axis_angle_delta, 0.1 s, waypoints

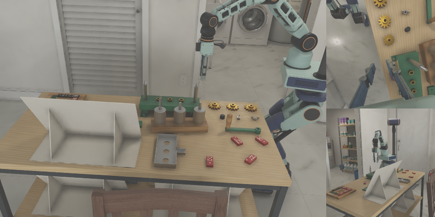R 532 335 158, 1 0 -100, -22 98 0, 40. Base. Camera 382 1764 794, 21 -83 -51, -97 -26 3

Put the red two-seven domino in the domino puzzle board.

position: 0.1 0.0 -0.1; rotation: -0.02 0.12 -0.99 0.3
base: -7.9 2.1 0.3
